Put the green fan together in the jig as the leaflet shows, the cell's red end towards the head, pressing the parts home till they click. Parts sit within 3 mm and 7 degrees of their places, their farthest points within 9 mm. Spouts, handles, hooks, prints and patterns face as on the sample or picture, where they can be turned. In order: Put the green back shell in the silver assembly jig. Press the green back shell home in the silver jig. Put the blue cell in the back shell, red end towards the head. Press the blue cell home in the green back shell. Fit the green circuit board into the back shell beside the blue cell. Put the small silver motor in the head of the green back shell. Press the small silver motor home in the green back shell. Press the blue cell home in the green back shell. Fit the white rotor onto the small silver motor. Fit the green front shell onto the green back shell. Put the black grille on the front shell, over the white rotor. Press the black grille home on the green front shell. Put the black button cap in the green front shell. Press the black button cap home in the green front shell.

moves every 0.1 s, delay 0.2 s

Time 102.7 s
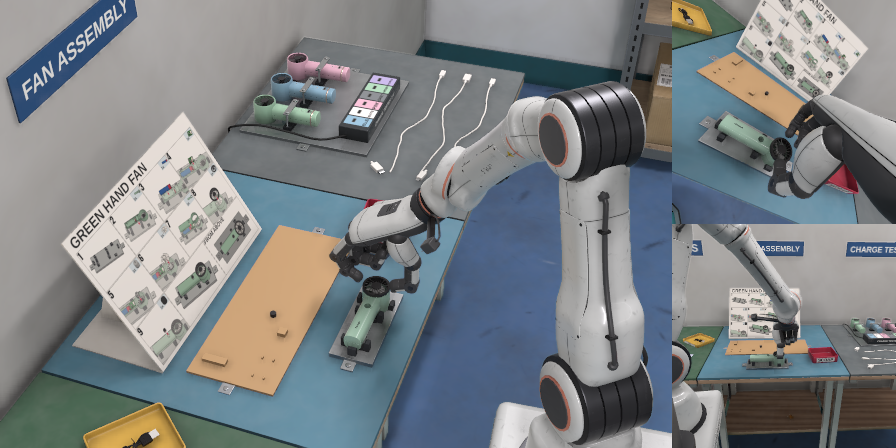C540 R509789557498600499408499538029t523532655i523602657m509562605r486557592l470555583e568656478

Rt501511500i501489501
R500499500501500499500t500501499i500499499
R501499500t500506497i501494496m500500497r499501497l501501497
Rt500498500i500498500m500501500r499500501l501500500
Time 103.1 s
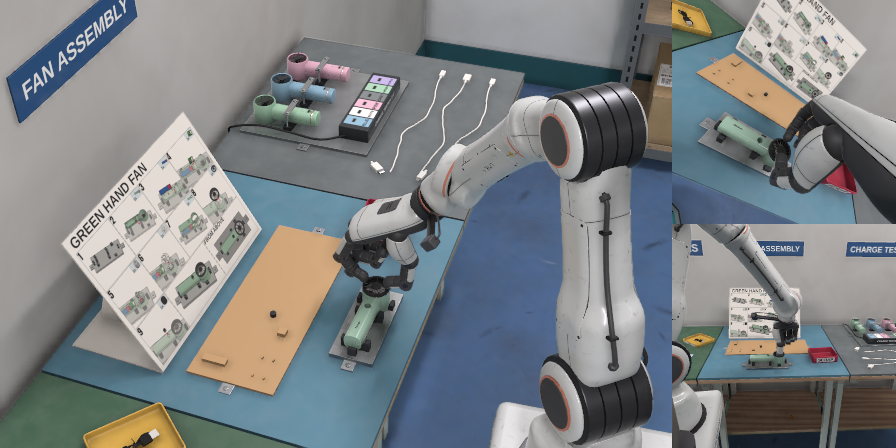C540 R509789557498600499408499538011t524543655i525590657m509561605r486557593l470555584e569656478

Rt500501501r500500501l500500501
R500501500501500499500t500498501i500501501
R500503500t501508498i501493497m500500498r500500498l500501498
R500505499t500502500i500499500m500500501r500500501l501500500
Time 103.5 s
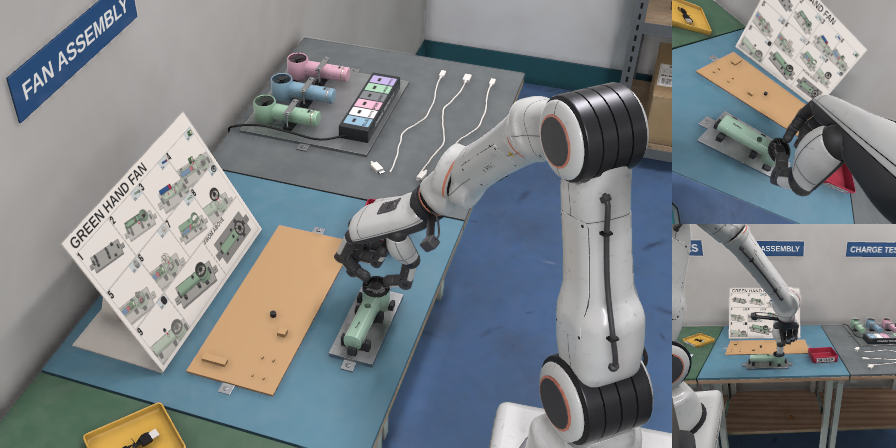C540 R510788557499600500408499538011t524543654i525588657m509562605r486557594l470555584e569656477

R501505499t500503500i500498500m499500500r499500500l501500500
R500505499t499498502i499503502m500500502r500500501
R500507499m500500501
R501509499t500499501i499504502m500500501
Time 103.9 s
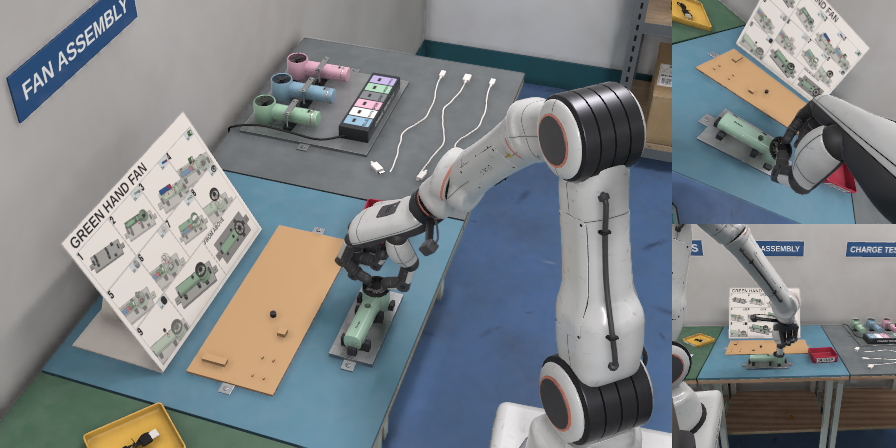C540 R510790557500600501408499538005t525547654i526585655m509562604r486557593l470556584e568656478

R501511498i499505503
R501513498
R501516498t500498503i499505505
R501518498i499506505
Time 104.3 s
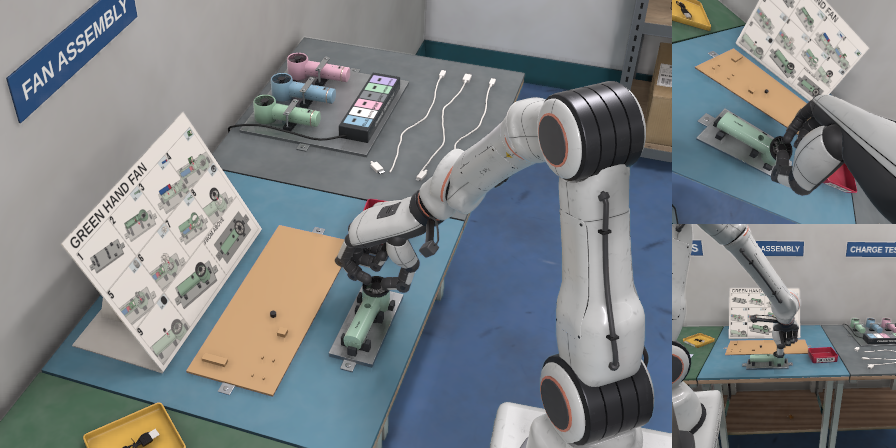C540 R510791557499600501408499539005t525547653i526585654m509562605r486557594l470556584e568656479

Rt500500502i499503503
Rt500503501i499500502m500500496r500500497l500500497
Rt500504500i500499501r500500496l501500496
Rt500505500i500498501m500500495r500500496
Rt500506500i500497501m500500495r500500496l501501496
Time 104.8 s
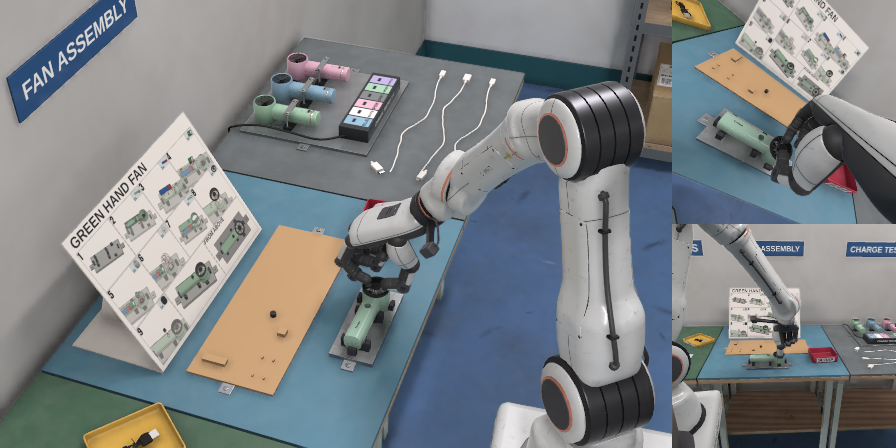C540 R510791557499600501408499539006t525547652i526585653m509562605r486557593l470556584e568656479

R501518497r500500496
R501520497m500500496r500501496l501501497
Rt501502502m500500496r500501496l500501497
R503519496
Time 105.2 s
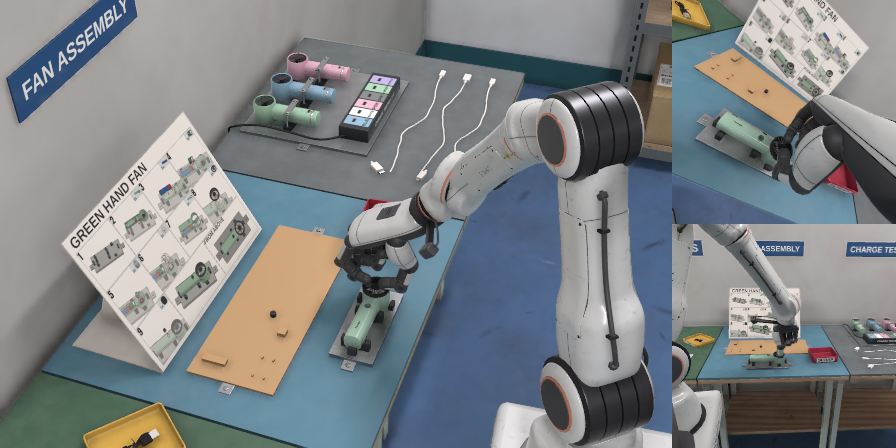C540 R509791558499600501408498539001t524550650i526584652m509562598r486557587l470556578e568657480

Rt501499503i500501503m500500496r499501496l500501497
Ri499501504m500500496l500501497
R503518496
R502513496t500496504i499502504m500500502r500500502l501499501
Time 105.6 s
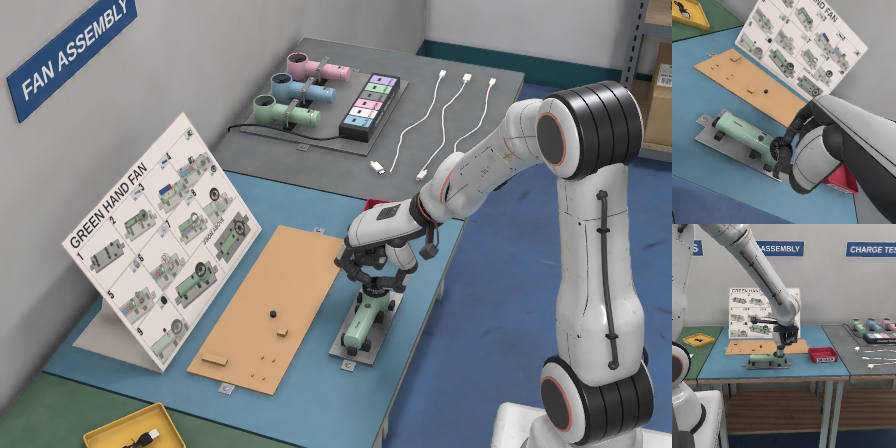C540 R509792558498600502408498539000t524552649i526583651m509562593r486558583l470558575e568657480

R502506497t500493505i499505505m500500509r500499503l501499505
R502501498t500491505i498507505m500501511r500499507l501498510
R502495498t500495504i499503504m500500511r500499511l500498509
R498492499t500500502i499503503r500500508
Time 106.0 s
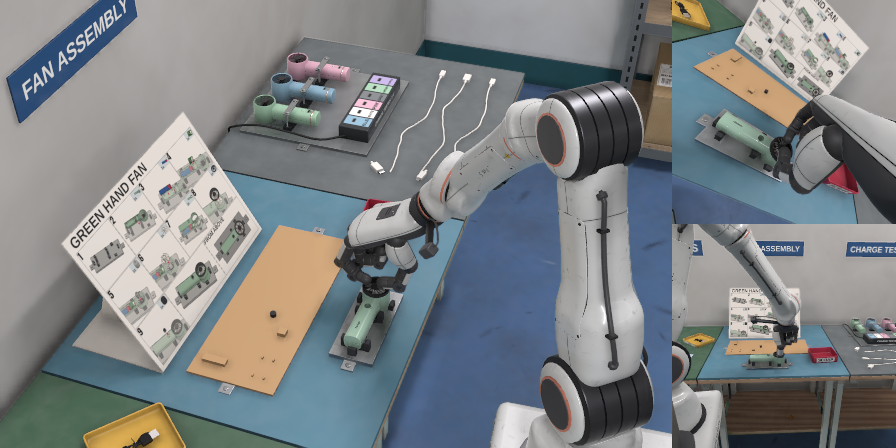C540 R509791558499600501408498539000t524552651i526583652m509562594r486558583l470557575e568657479

R492491499t500505499i500498500m499500500r500501502l501500500
R483492498t500501500i500498500m500500501r500500501l501500501
R475495497r500500501
R467498497500499500500i500500501l500500501
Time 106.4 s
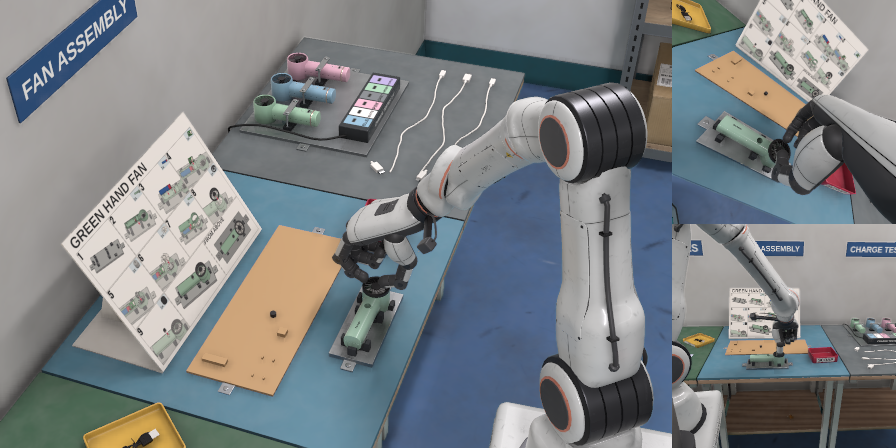C540 R508788557500600501408500538004t524549654i525587656m509562604r486557593l470555584e568656477

R460499497
R455499496500499501500
R453500496500498501500
R455501496
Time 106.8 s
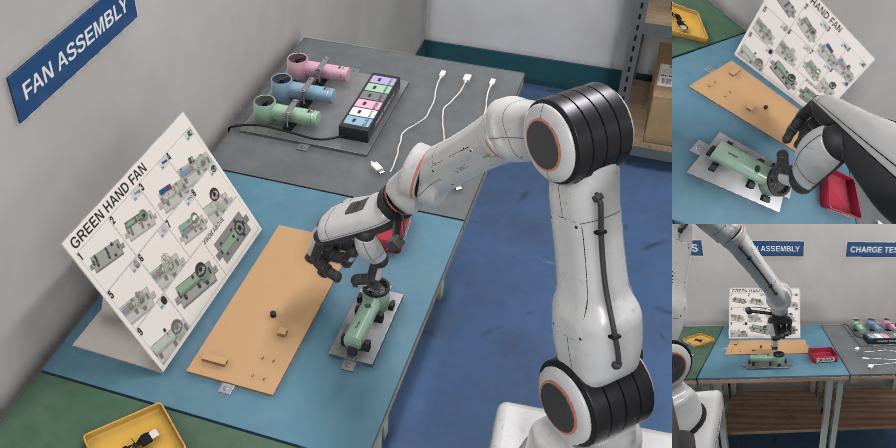C540 R494787556501600500407500538005t524548654i525587657m509561605r486557594l470556584e564657478

R458503496
R465506496501499502500
R471509497
R479510498
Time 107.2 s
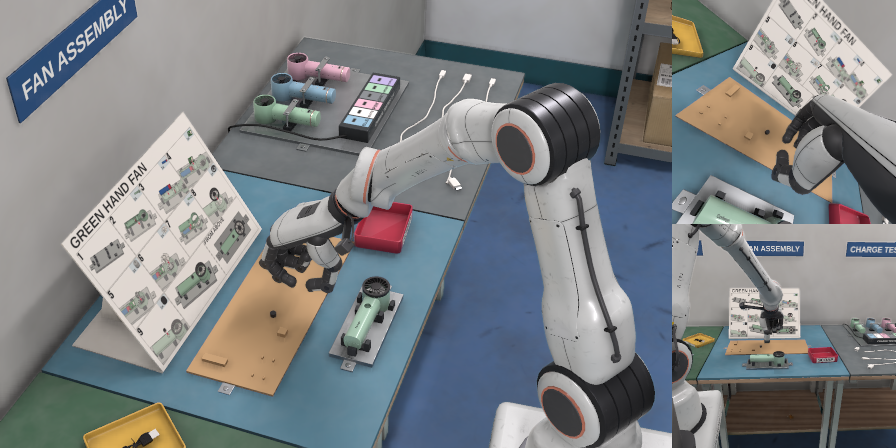C540 R475788554501600500407501536005t524548654i525587657m509561605r486557594l470556584e555660482

R485509498
R493505499
hold
hold
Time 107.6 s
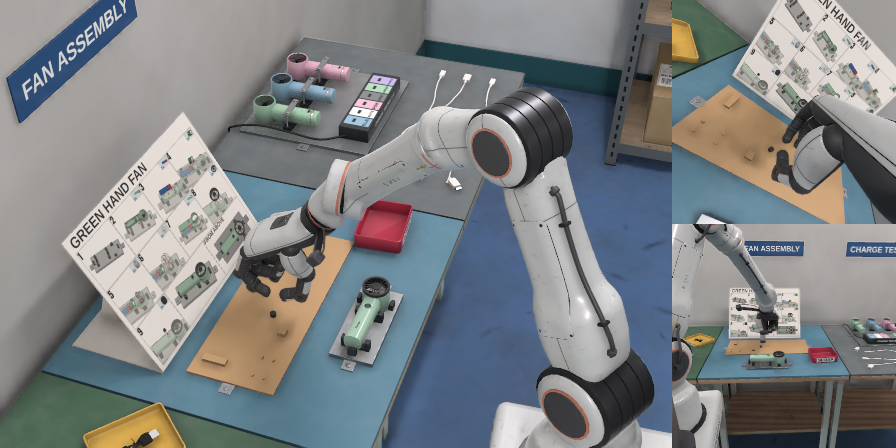C540 R465793553500600500406500535005t524548654i525587657m509561605r486557594l470556584e549663486

hold
R500499500500500500500
hold
hold
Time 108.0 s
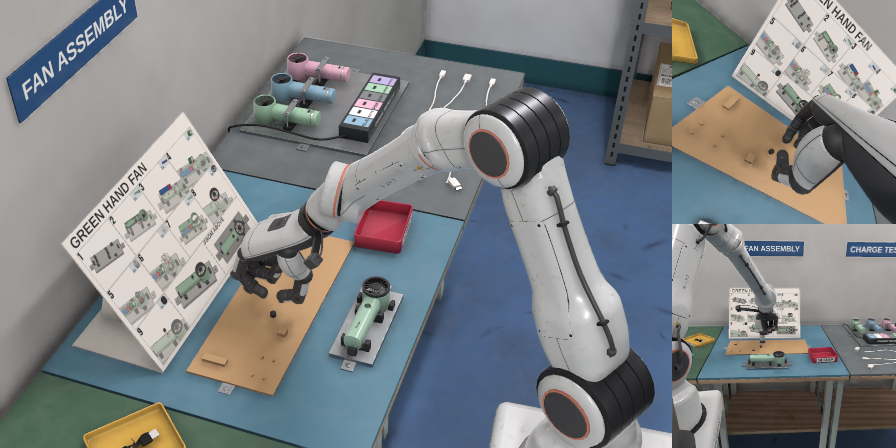C540 R464793553499600501406499535005t524548654i525587657m509561605r486557594l470556584e549663486

hold
R500505497
R500510494
R500514494
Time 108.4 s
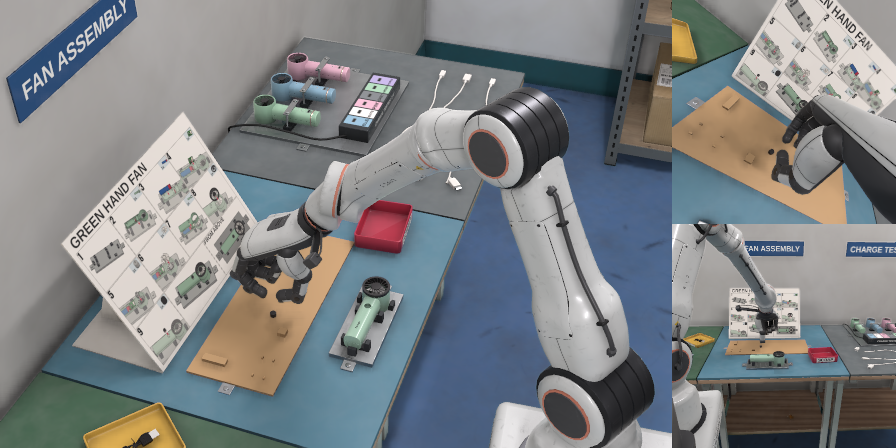C540 R464793553499600501406499535005t524548654i525587657m509561605r486557594l470556584e549663486

R499513497
R500512498
R501507499
R501503499
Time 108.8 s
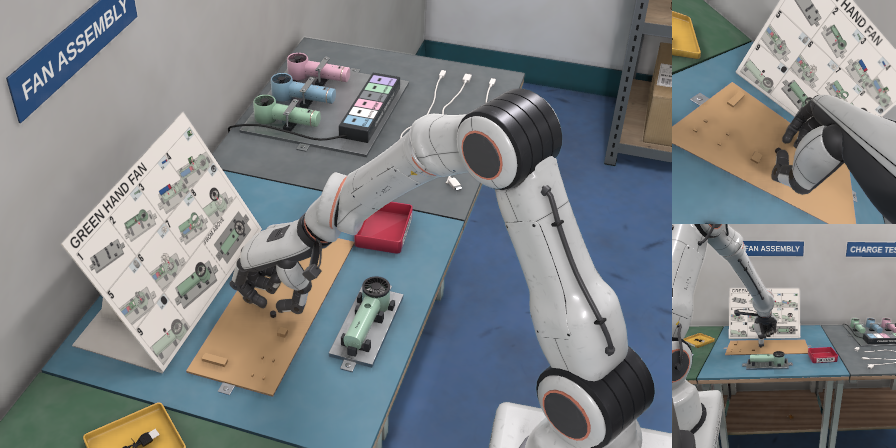C540 R463798552500600501406499535005t524548654i525587657m509561605r486557594l470556584e547665488

hold
hold
Rt500503501i500497500
Rt500505501i500495500
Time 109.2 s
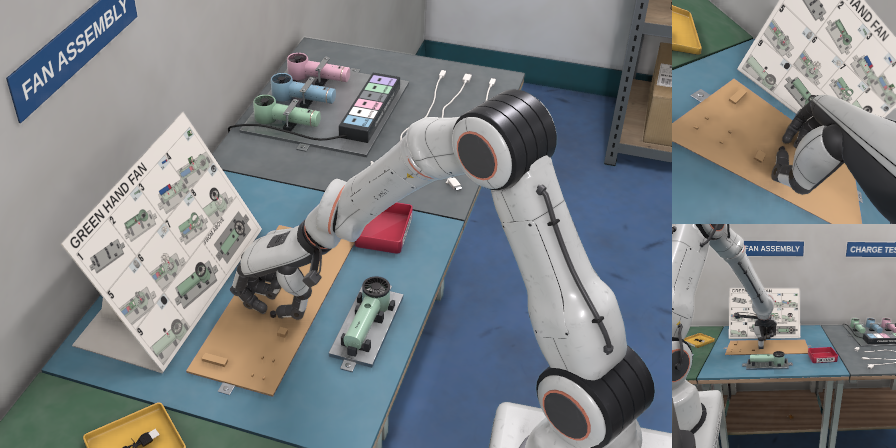C540 R463801551499600501406499535005t524548654i525587657m509561605r486557594l470556584e546666489

Rt500505500i501495500
Rt500504500i501494500
Rt500503500i501494500
Rt500503500i500494500
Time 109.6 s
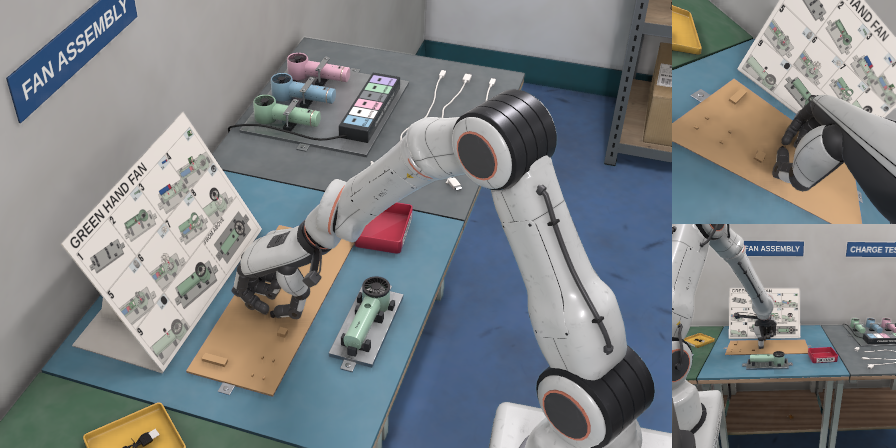C540 R463801551499600501406499535000t524552655i526582657m509561605r486557594l470556584e546666489

Rt500499499i500499499
R501499500t500502498i500497498m499500499r500500499l500500499
Rt501504497i501495497m500500496r500500496l500500496
Rt501506497i501495497m500500495l501501496
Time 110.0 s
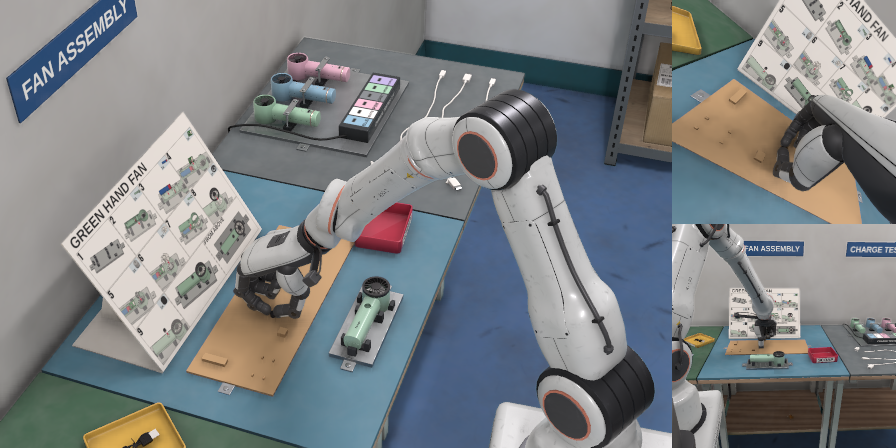C540 R463800551499600501406499535000t524553655i526579657m509561605r486557594l470556584e546666488

Rm500500495r500500496l501501496
Rt501507497i501494497m500500495r500500496l501501496
Rm500500496r500500496
Rm500500496r500501496l500501497
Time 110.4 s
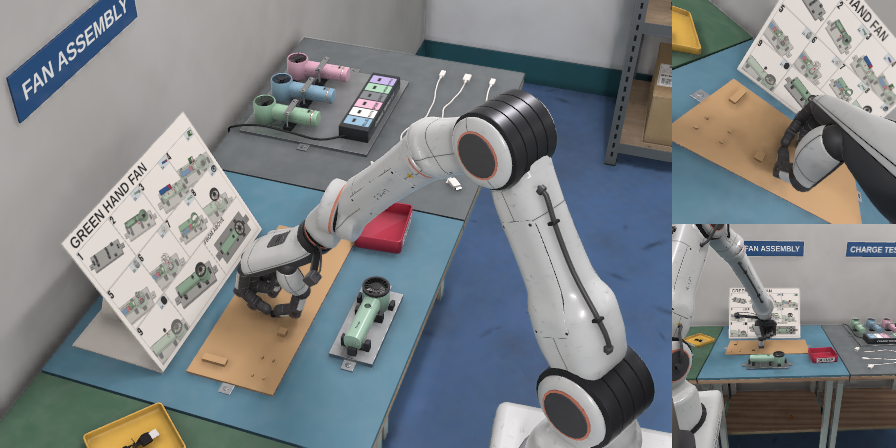C540 R463800552499600501406499535000t524553655i526578657m509562599r486557589l470557580e546666489

Rm500500496r500501496l500501497
hold
R500494499m500500496r499501496l500501497
R501487499
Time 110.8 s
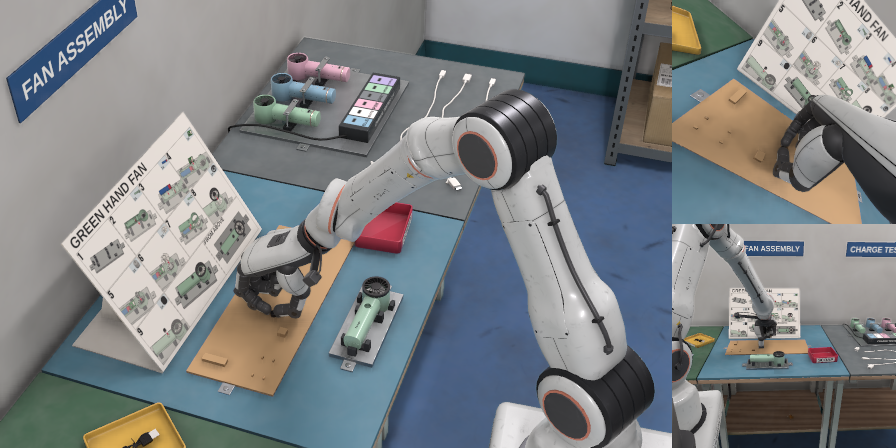C540 R463800552499600501406499535000t524553655i526578657m509562594r486558584l470558576e546666489

R501479500m500501497r499502498l500501498
R503474500
R512472498m500502498r500502499
R524474496
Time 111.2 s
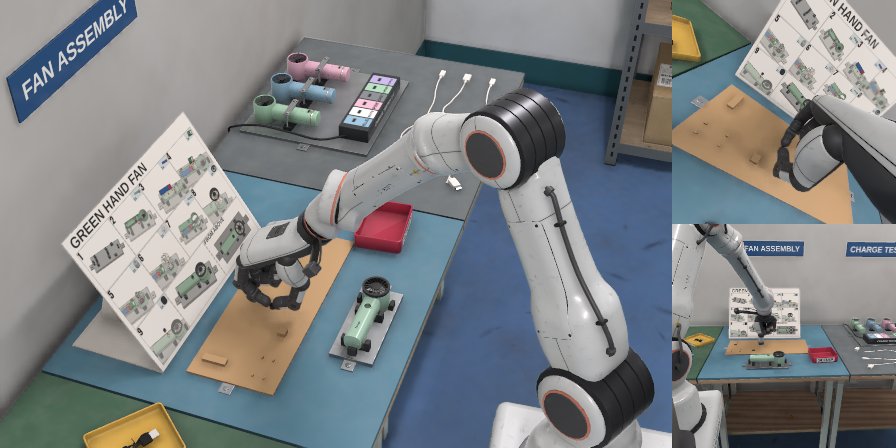C540 R463794552499600501406499535000t524553655i526578657m509562590r486559580l469559573e548664486

R537483495500501500500
R546494494499501499500
R550500494
R549500494
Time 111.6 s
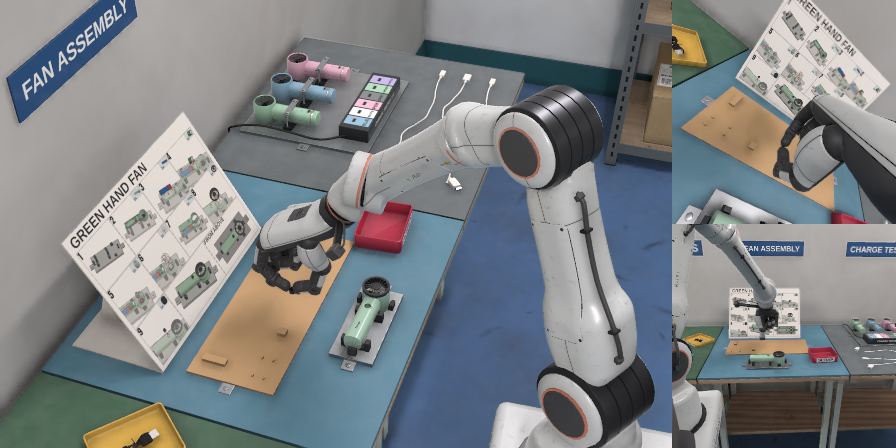C540 R475785550499600501407498536000t524553655i526578657m509564589r486560580l469559573e557658479

R544500494
R539501495
R532502496
R525503496
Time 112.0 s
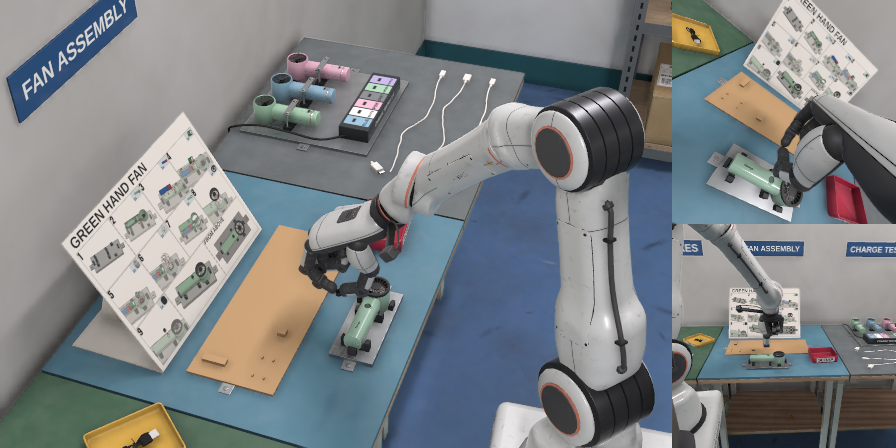C540 R495785548499600501407499536000t524553655i526578657m509564589r486560580l469559573e566655472

R518504497
R510505499
R505504499
hold
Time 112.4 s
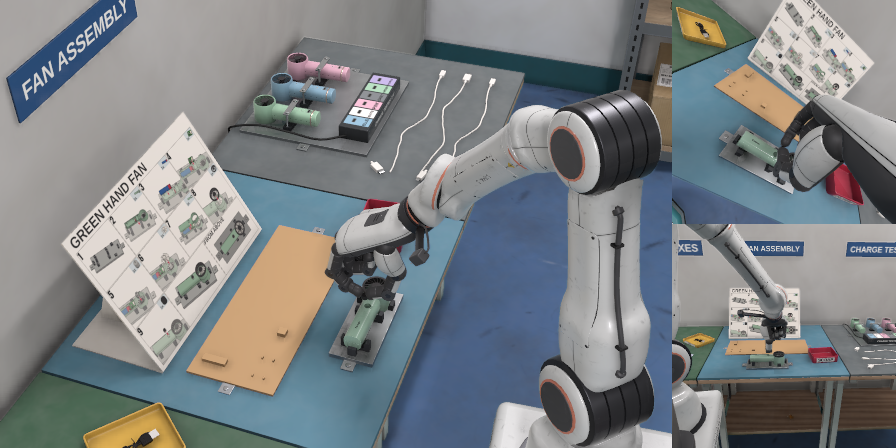C540 R505786547499600501407499536000t524553655i526578657m509564589r486560580l469559573e570654469

hold
hold
R500500500500501500500
hold
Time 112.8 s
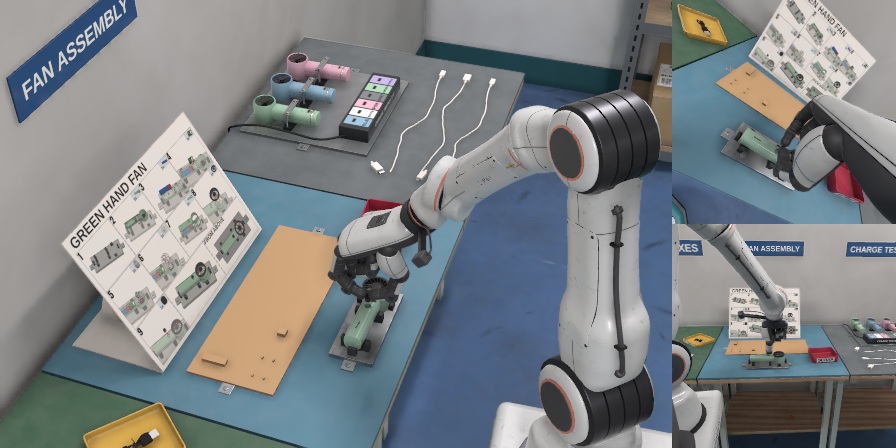C540 R505787546500600500407500536000t524553655i526578657m509564589r486560580l469559573e570654470

hold
hold
R500501500
R500504499
R500505499
